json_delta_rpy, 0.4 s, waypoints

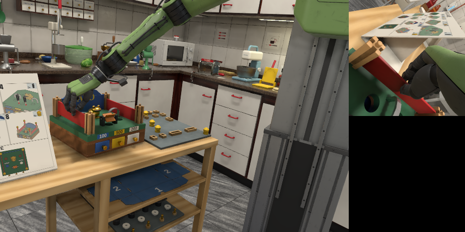R 253 -706 935, 1 -36 -93, 99 -13 6, 0, tips 15 40 125, 23 55 126, 5 56 125, -10 36 63. Base. Camera 853 68 1225, -82 -50 -28, -55 83 12

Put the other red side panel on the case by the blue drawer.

{"arm": {"position": {"x": 0.0, "y": 0.0, "z": -10.0}, "rotation": {"roll": 0.3, "pitch": 0.4, "yaw": 0.0}, "thumb": {"thumb_x": 3.0, "thumb_y": 22.2, "thumb_z": -9.2}, "index": {"index_x": -2.4, "index_y": -11.7, "index_z": -4.4}, "middle": {"middle_x": -0.3, "middle_y": -9.9, "middle_z": -4.9}, "ring": {"ring_x": 0.0, "ring_y": -0.1, "ring_z": 0.0}}, "base": {"forward": -0.1, "left": 0.0, "turn_left": 0.0}}
